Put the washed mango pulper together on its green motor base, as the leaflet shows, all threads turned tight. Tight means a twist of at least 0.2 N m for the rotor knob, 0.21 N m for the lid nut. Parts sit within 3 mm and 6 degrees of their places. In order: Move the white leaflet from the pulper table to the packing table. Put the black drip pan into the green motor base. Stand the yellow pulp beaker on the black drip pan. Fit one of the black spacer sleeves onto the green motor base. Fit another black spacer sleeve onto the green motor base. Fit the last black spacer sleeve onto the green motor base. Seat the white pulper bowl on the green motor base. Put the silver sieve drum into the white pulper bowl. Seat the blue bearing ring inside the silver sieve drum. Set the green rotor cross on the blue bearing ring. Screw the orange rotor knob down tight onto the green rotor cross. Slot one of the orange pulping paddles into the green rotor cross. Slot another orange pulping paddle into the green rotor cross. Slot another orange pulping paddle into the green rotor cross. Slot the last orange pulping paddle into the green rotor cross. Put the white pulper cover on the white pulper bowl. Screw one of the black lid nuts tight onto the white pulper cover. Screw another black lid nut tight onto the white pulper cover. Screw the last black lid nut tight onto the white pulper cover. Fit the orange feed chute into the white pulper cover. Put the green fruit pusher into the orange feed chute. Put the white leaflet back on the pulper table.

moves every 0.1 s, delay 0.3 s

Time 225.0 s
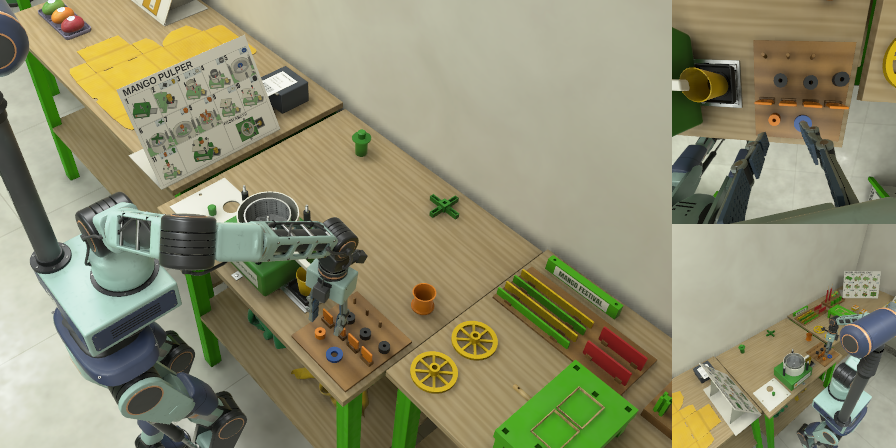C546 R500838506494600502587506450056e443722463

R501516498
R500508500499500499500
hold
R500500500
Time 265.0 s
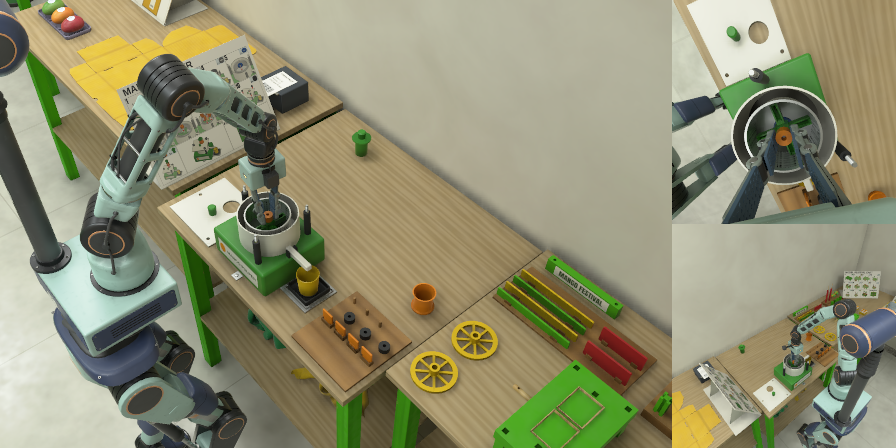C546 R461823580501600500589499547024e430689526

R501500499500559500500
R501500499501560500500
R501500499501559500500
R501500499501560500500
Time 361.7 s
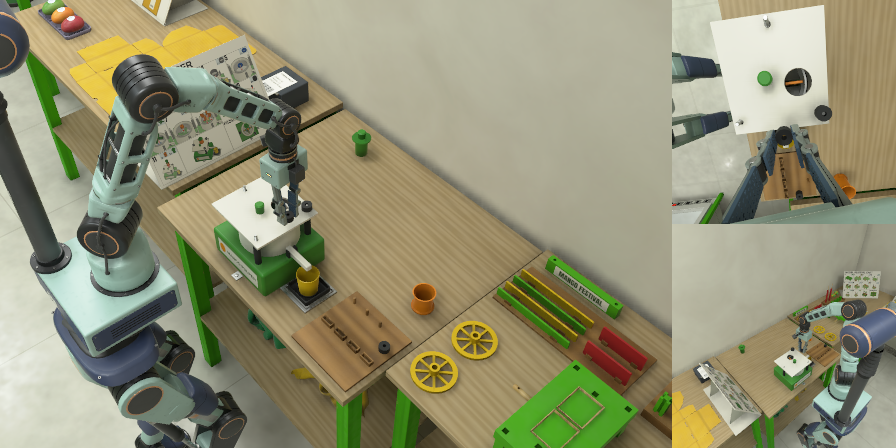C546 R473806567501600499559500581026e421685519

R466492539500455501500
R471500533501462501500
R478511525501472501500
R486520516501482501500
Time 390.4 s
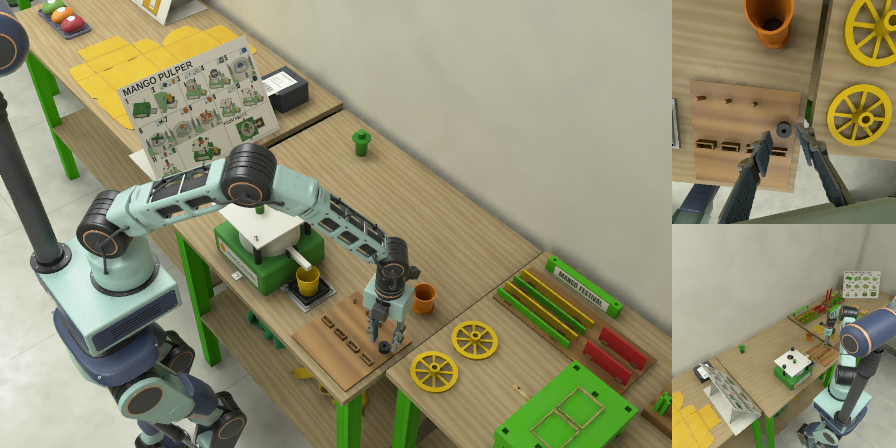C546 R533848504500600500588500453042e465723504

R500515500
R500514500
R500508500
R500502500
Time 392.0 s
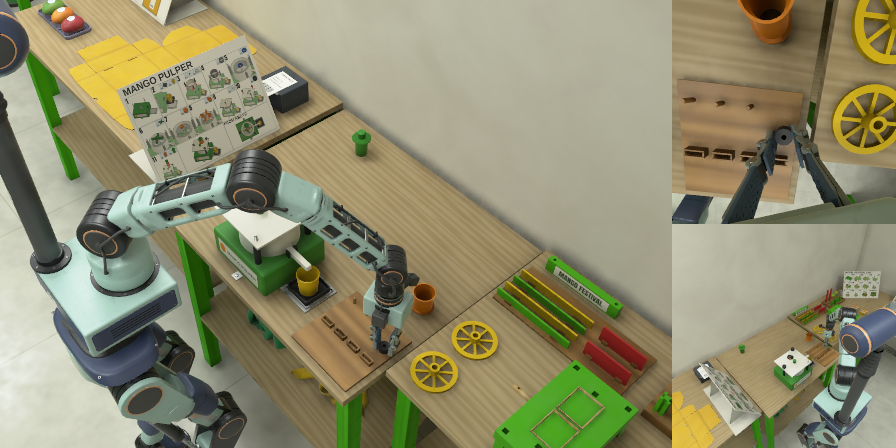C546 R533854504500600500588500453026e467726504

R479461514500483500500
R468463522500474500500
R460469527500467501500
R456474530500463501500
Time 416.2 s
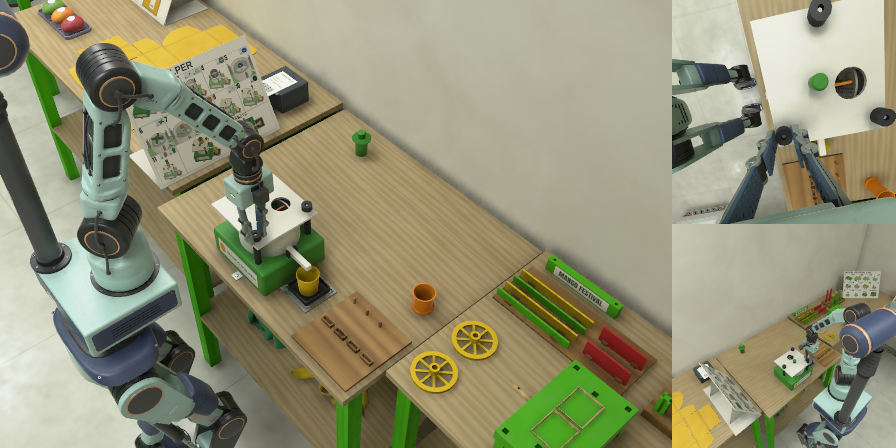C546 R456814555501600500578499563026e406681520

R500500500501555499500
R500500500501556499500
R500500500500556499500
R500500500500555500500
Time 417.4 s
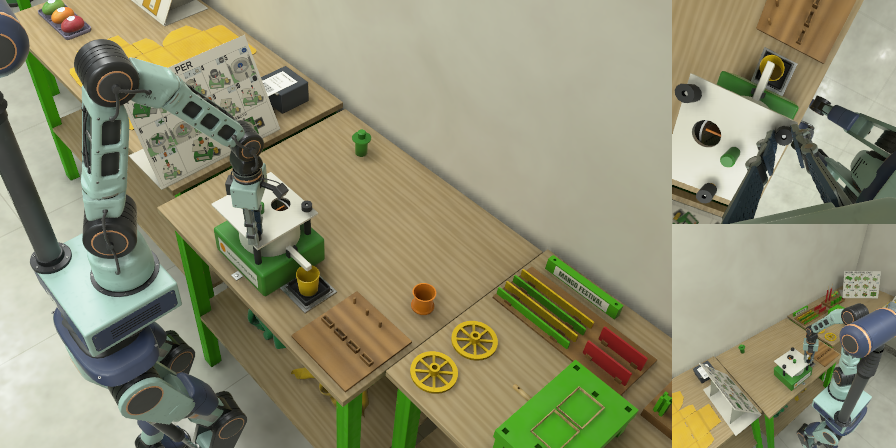C546 R456815555501600500475500403026e405680523

R500500499501555499500
R500500499501556499500
R500500499501555499500
R500500499501551499500
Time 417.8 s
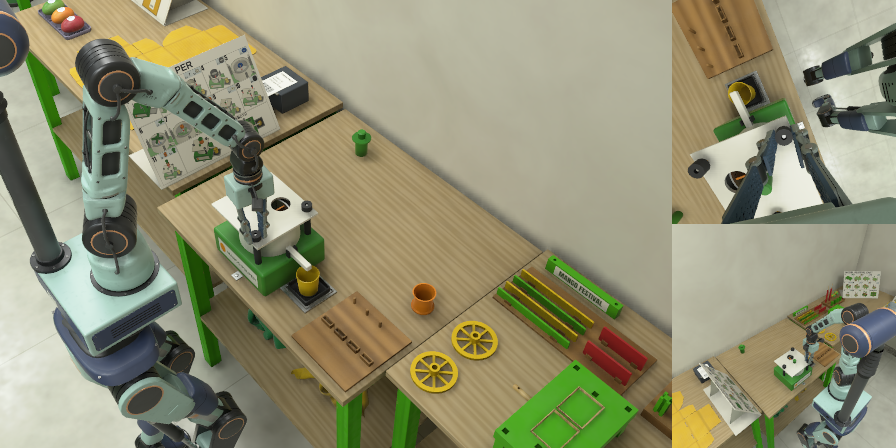C546 R456815555501600500411501453026e405680523

R500500499500545499500
R500500499500537499500
R500500499500527499500
R500500500500516500500
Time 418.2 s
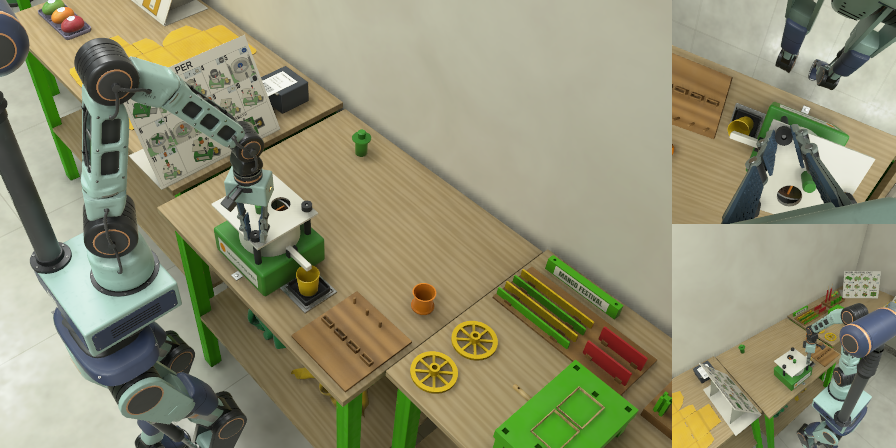C546 R456815555501600501404501529026e405680524

R500500500
hold
hold
R500500500500502500510
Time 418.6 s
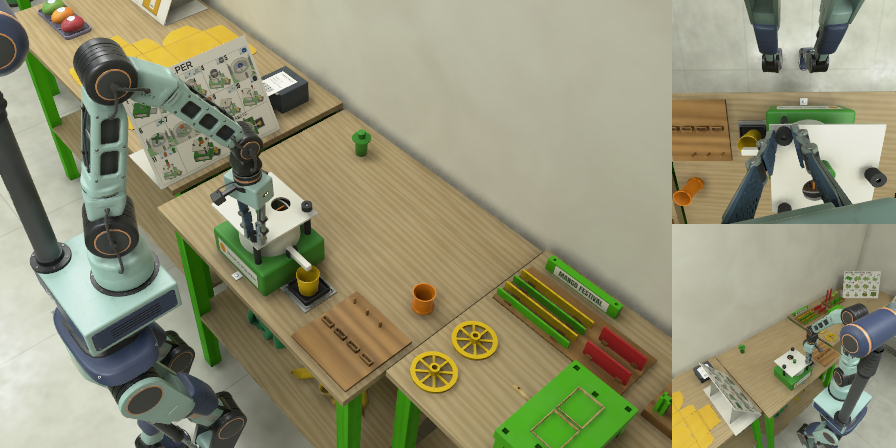C546 R456815555501600500418501557026e404680524

R500500500500502500509
hold
hold
R500494500
R500483500
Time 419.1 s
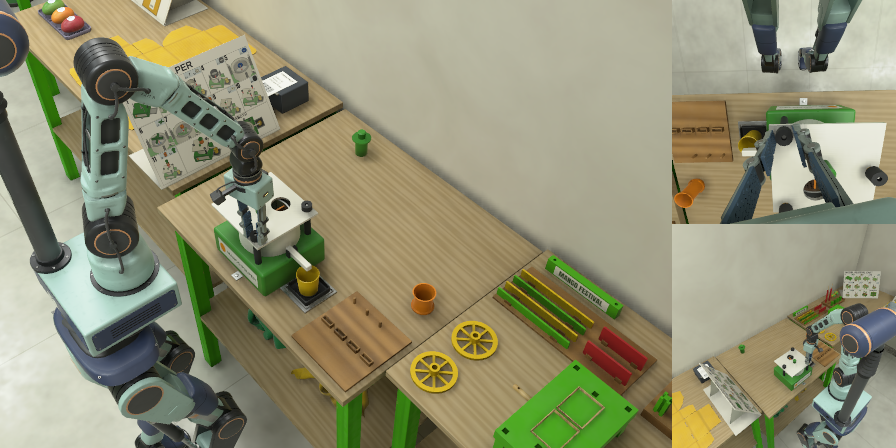C546 R456815555501600500419501558036e404680524

R506476499500498500500
R517474497500493500500
R532482494500485500540
R547496491500478500540
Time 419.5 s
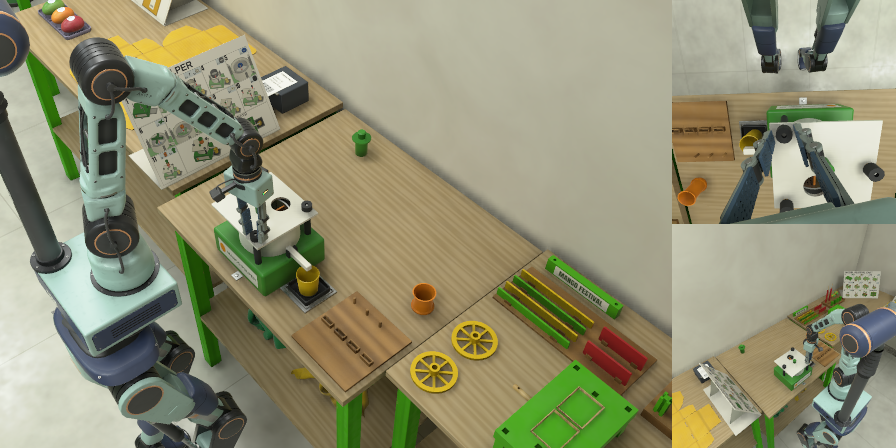C546 R456811555501600500419501559036e401680523

R558508489499474500540
R563515488499472500534e556516502
R563517488500471500500
R563518488500471500500
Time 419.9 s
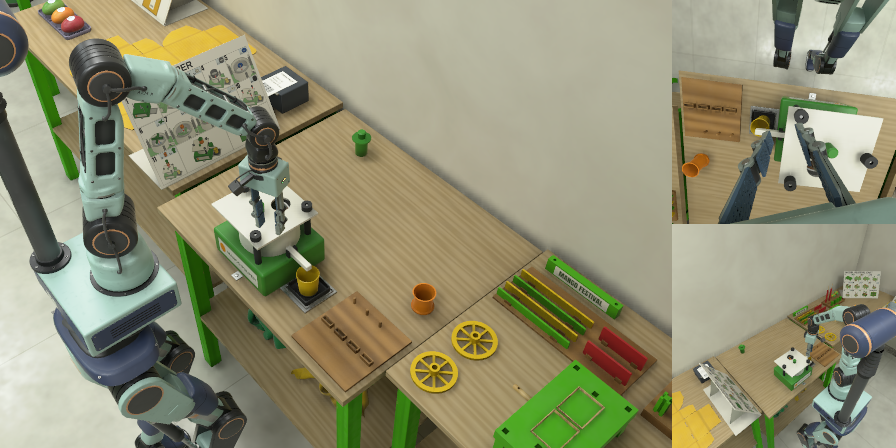C546 R468804553501600501409501541047e405680523

R564518489500471499500
R563518489500471499500
R563518488500471498500
R564518489500471498500
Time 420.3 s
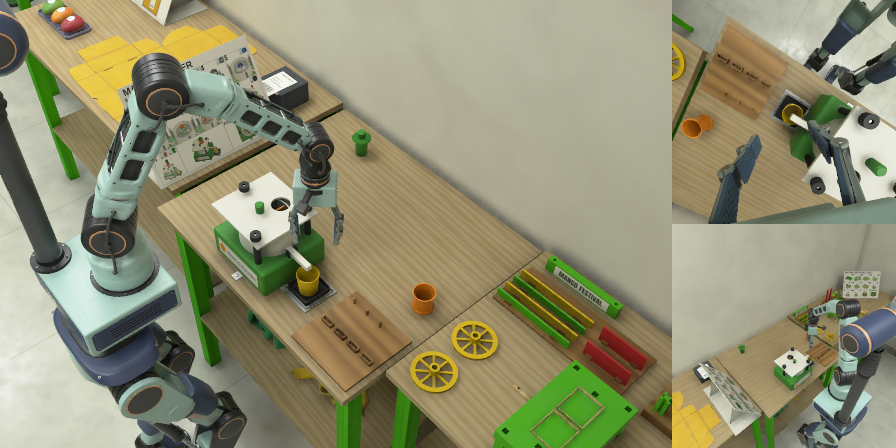C546 R496811548500600500400500499081e430689523

R564518490501471499500e545545487
R564519489501471499500e543551488
R561522489500473499500e538556494
R555525492500475498500
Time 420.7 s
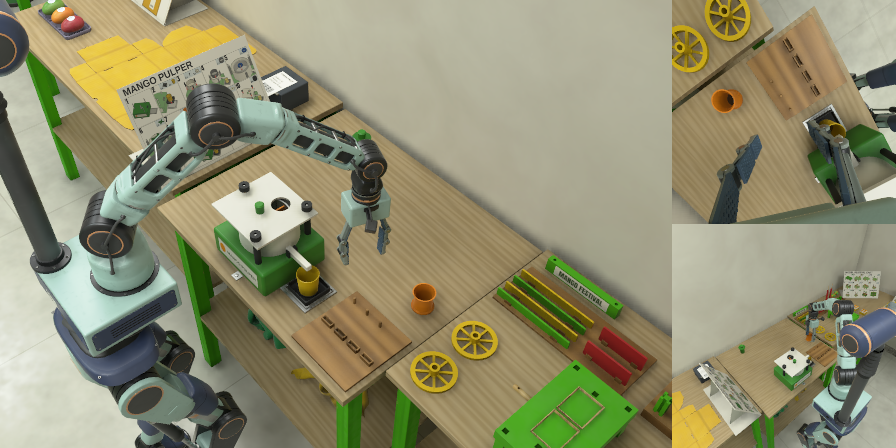C546 R523818543500600500410500457081e451704520

R545529493500479498500
R530531496500486498500
R516529499500493499500
R507522501500497499500
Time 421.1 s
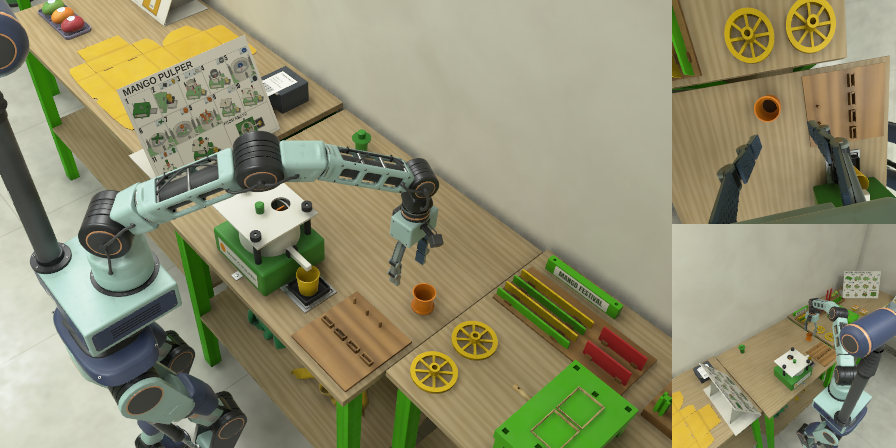C546 R549827538499600500434499425081e469729518

R502513501
hold
hold
R501500500
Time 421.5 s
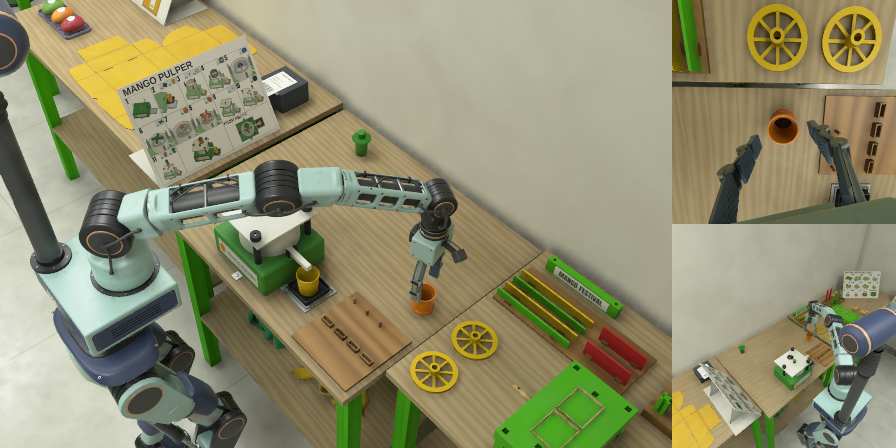C546 R558839537499600500445499416081e475746519

hold
R500500500
R500503500
R500510500
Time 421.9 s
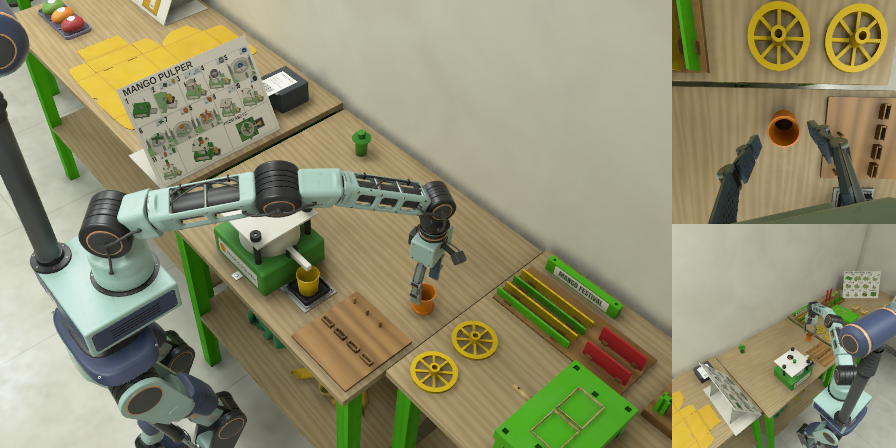C546 R558840537500600500445500416081e475746519

R499516500
R499517500
R500512500
R501506500
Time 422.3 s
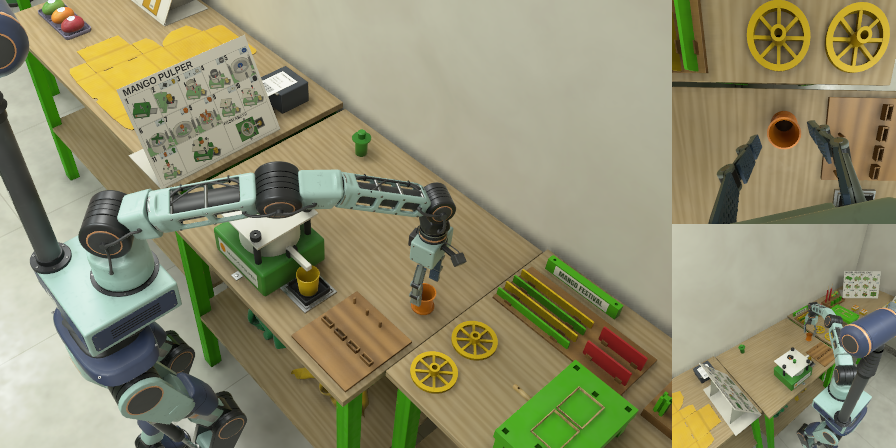C546 R558842537500600500445500416081e475747519

hold
hold
R499500500500500500460
R499500500500500500460
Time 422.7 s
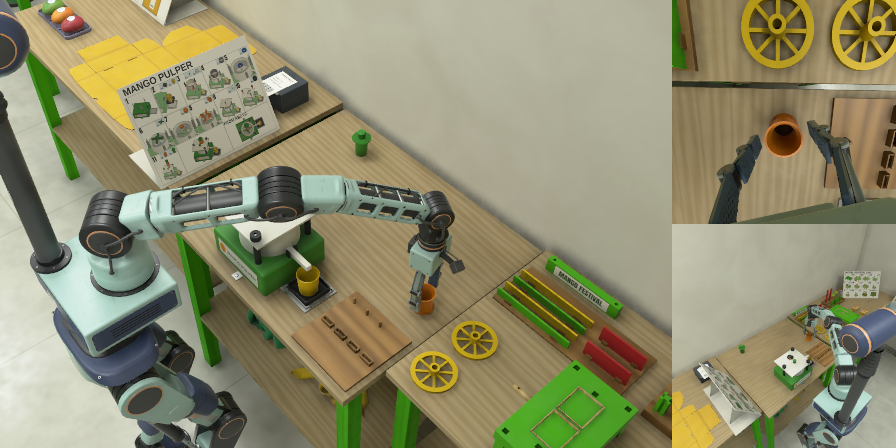C546 R558847537500600500445500416081e476750520

R500500500500500500460
R501500500501500500460
R500500500501500500460
R500500500500500500490
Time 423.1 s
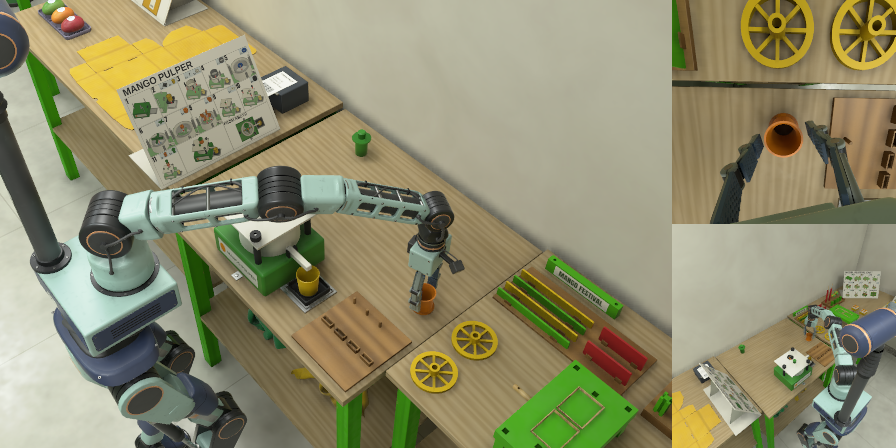C546 R558847537500600500445500416069e476749519

R500500500500500500490
R500500500500500500490
R500500500
hold
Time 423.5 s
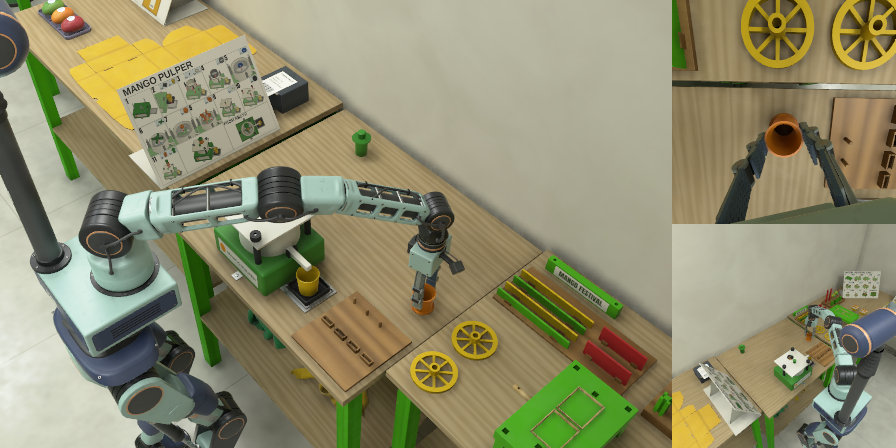C546 R558847537500600500445501416054e476749519

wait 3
R500489500
R498476501
R492461504
R484453508
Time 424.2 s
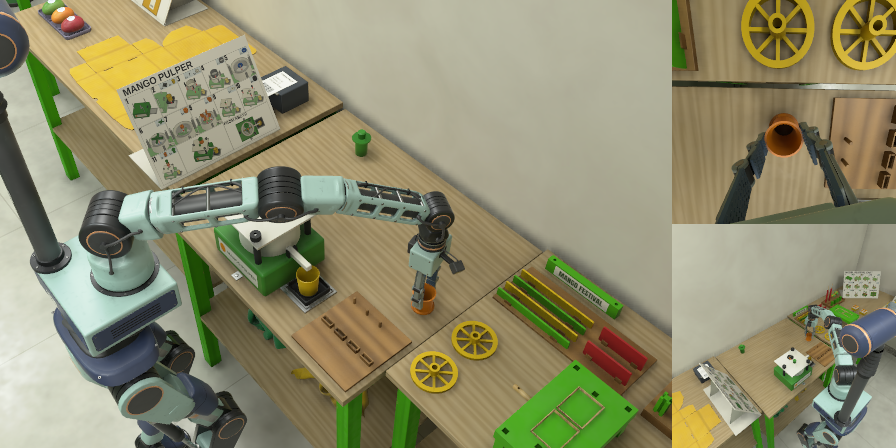C546 R558847537500600500445500416054e476749519

R474451514e480450497
R464457520e475449498
R458465524e472451502
R454470526e470455505
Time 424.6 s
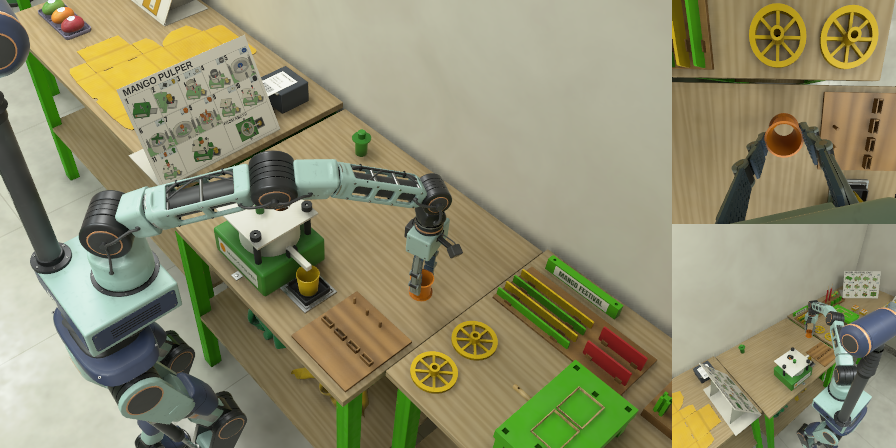C546 R554832539501600500445501416054e472736519

R451474528e469459506
R450476528e468464507
R450476529e467467508
R451476528e466471508
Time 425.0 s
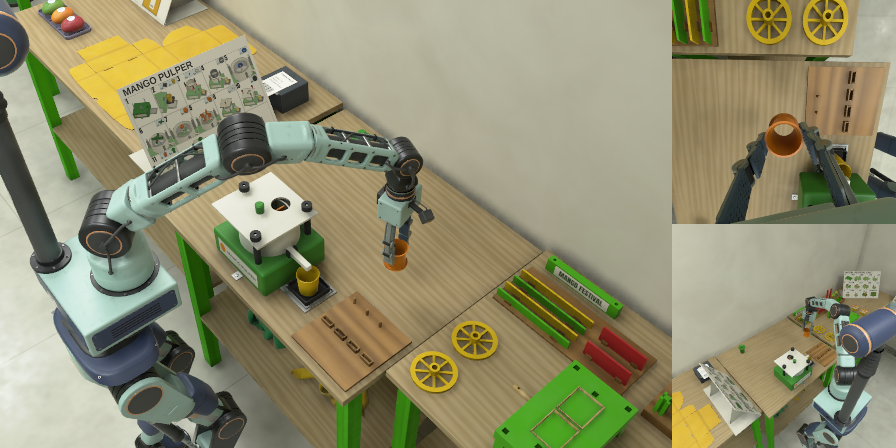C546 R537816548502600500445501416054e460714519

R450476529e466474507
R451476528
R451476528
R450477529
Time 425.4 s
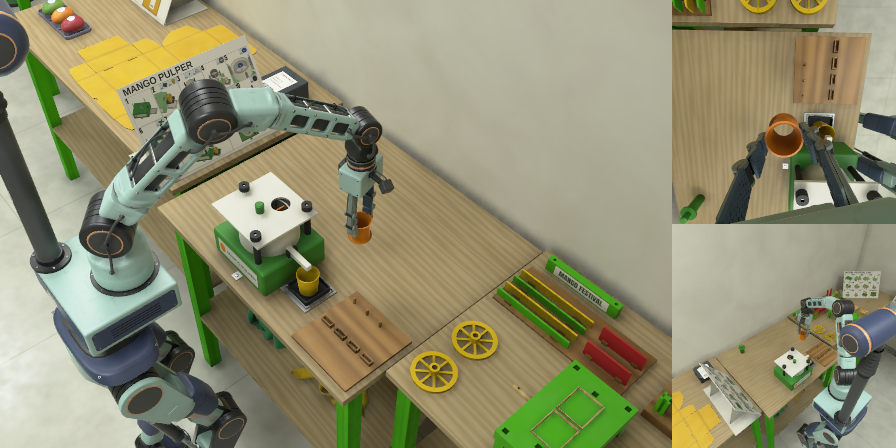C546 R515806560502600500445501416054e444698522

R450479529
R450482529
R451493528
R457506524
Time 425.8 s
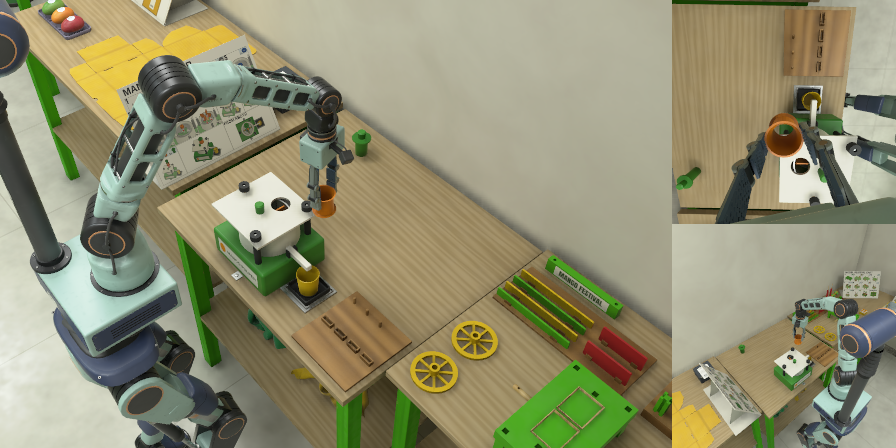C546 R493795572501600500445501416054e428689525

R471520517
R484529510
R494527504e513505503
R499518501e511504501
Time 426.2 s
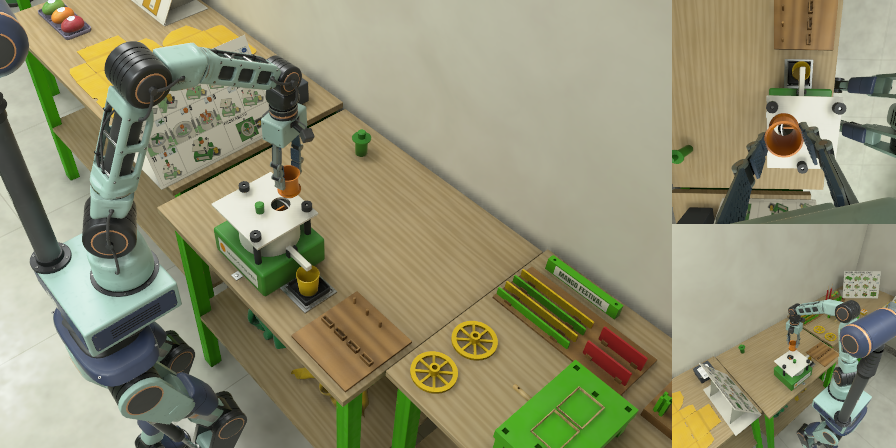C546 R473792583501600500445501416054e416684527

R500508500
hold
hold
hold
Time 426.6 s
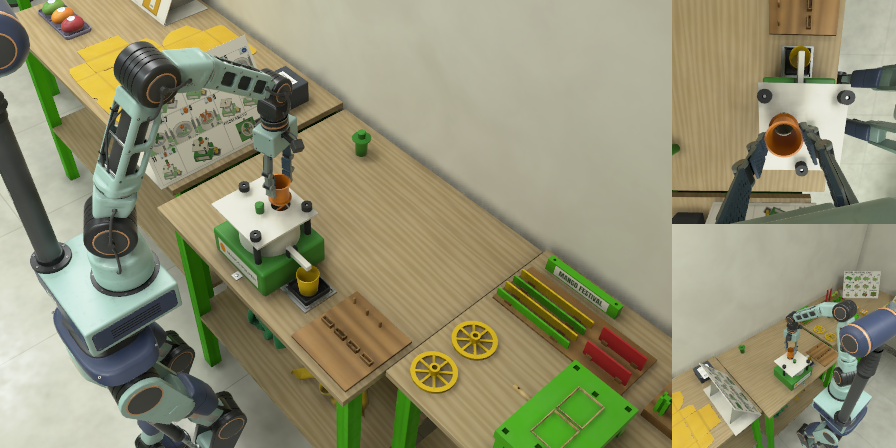C546 R469803586500600500445500416054e421686529

R501503499
R501507499
R500508500
R500507500
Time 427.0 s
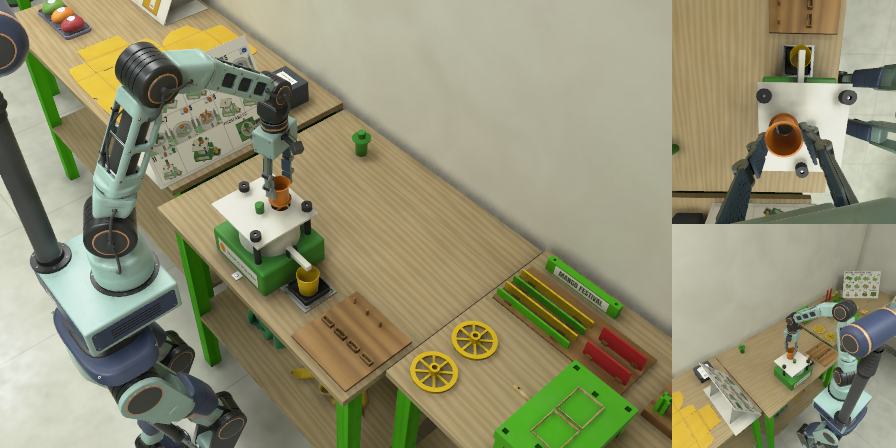C546 R468803586500600501445501416054e421686529

R500506500
R500506500
hold
hold
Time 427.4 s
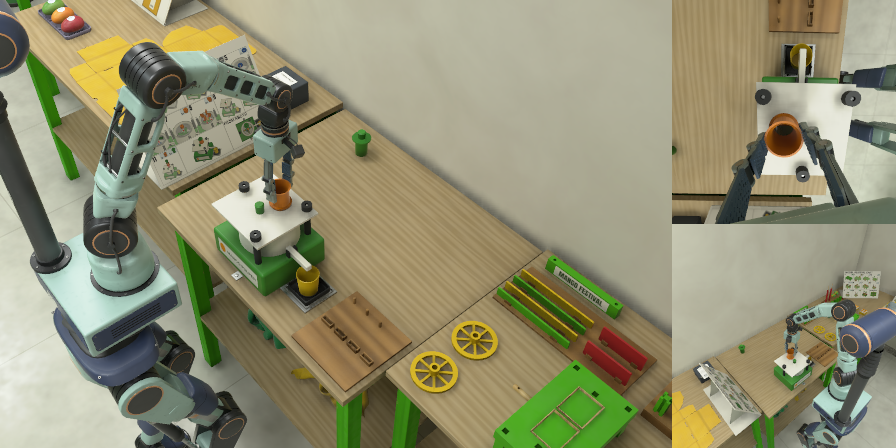C546 R469807586500600501446501416054e422686530

R500501500500501500518
hold
hold
hold
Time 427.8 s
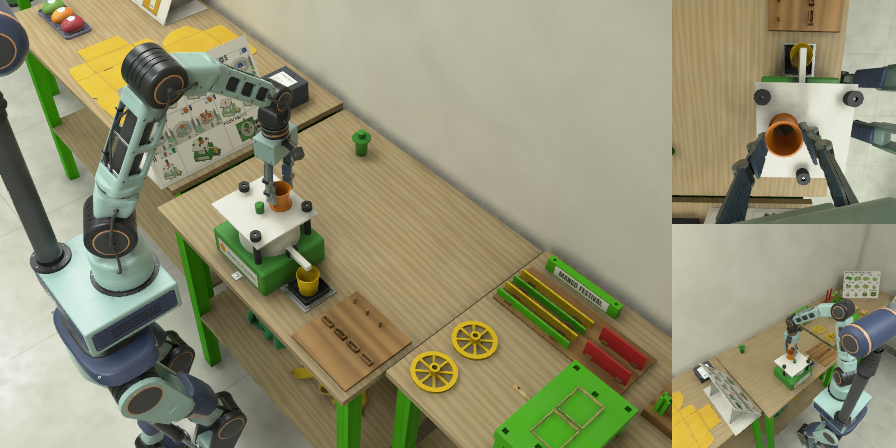C546 R469808586500600500446501416054e423687530

R500498500
R500489500
R501476501
R503460505501501500500
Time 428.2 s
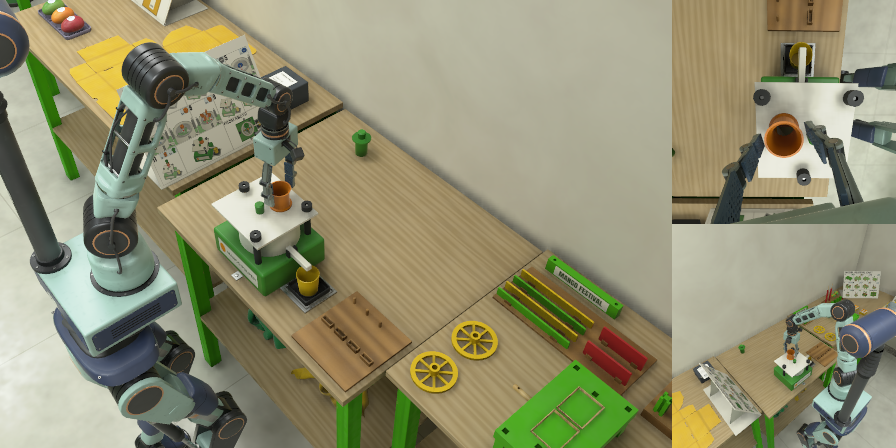C546 R468808586500600500445500417072e423687531

R506451511502503500500
R514457524505508500500
R522471539508513500472
R529490550510517500500e528512511
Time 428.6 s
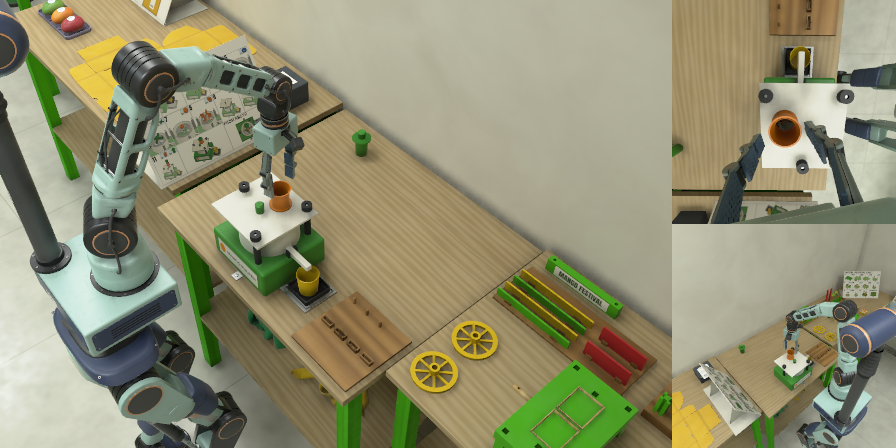C546 R469798587501600501444501417072e418685529

R532506556512520501500
R532517557513520501500
R532521558513520501500
R532523558514519502500
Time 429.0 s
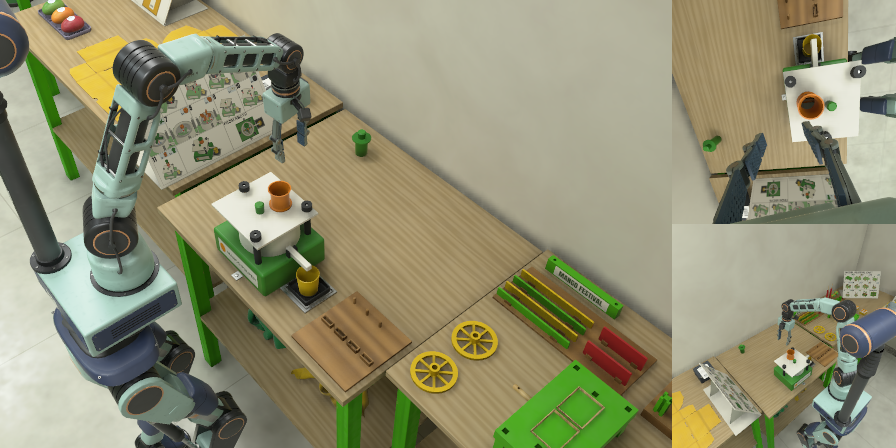C546 R477784602502599512431510429058e422686531

R532524557514519503500
R532524556514519504500
R532523557514519504500e528536524
R532523557514518505500
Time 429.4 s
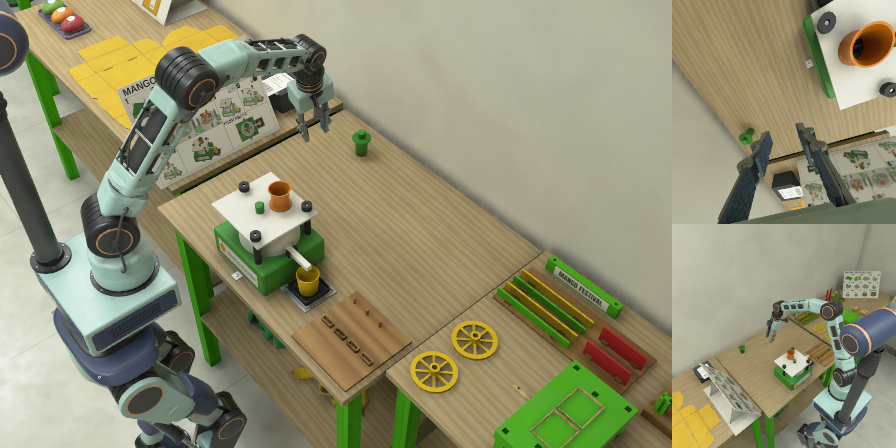C546 R491792626504596529413517454044e437697541

R532524557515518506500
R531527556514517506500
R530530553514516507500
R526538547513514506500
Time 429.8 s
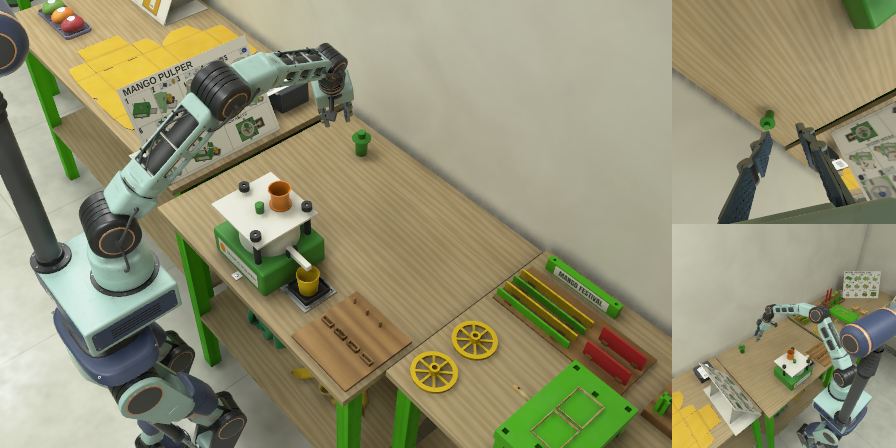C546 R505802651506589545403515483044e449713553

R522545538511511505500
R514545526507507503500
R508540514504505501500
R503529506503503500500
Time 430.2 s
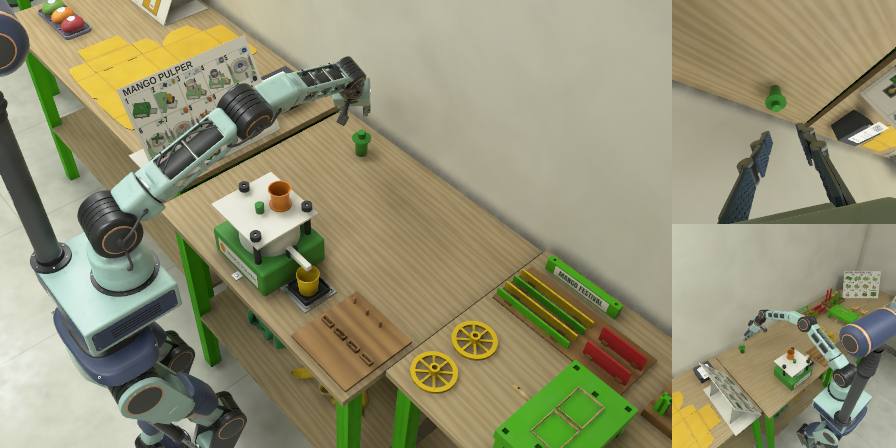C546 R517814673509580559400505508044e456737566

R501520502
R500511500
hold
hold
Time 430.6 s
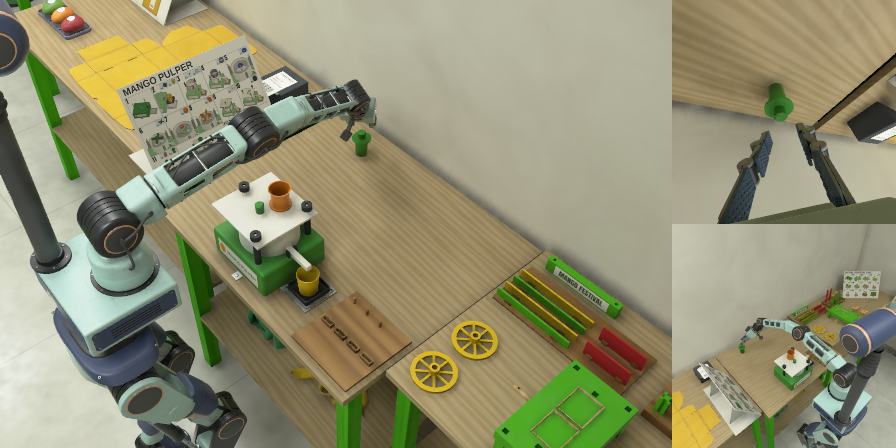C546 R521831680510577563401500515044e458754572

hold
R500507500
R500513500500499501500
R500516501
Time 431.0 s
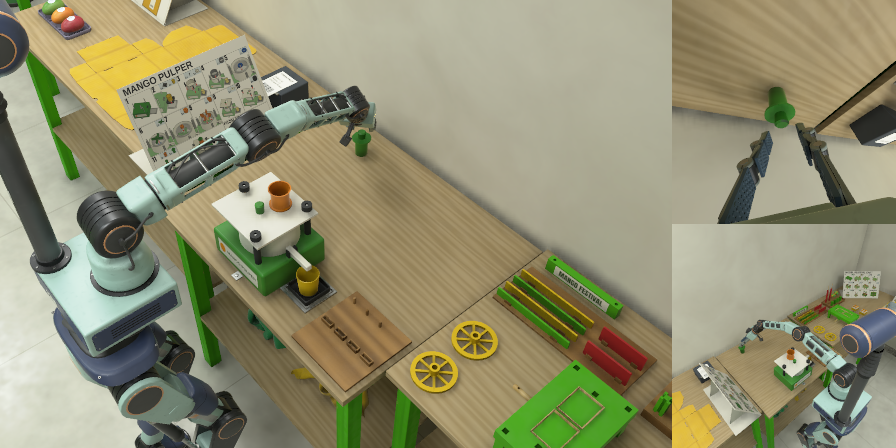C546 R521833680511576564401500516044e458755572

R501514501500500500500
R500509500
hold
hold
